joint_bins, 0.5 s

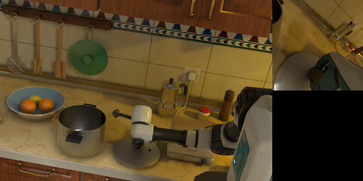R joints -4 38 93 1 -94 97, 331 -551 66, 0 0 -100, -10 -100 0, 43, tips 15 19 124, 21 76 126, 4 77 126, -12 69 122, -27 72 110. Torso joints 448. Camera 288 681 981, 6 -88 -48, -98 -13 12

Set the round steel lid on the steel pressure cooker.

113 166 174 161 108 110 73 129 136 123 128 124 126 128 125 128 128 128 128 128 128 128 128
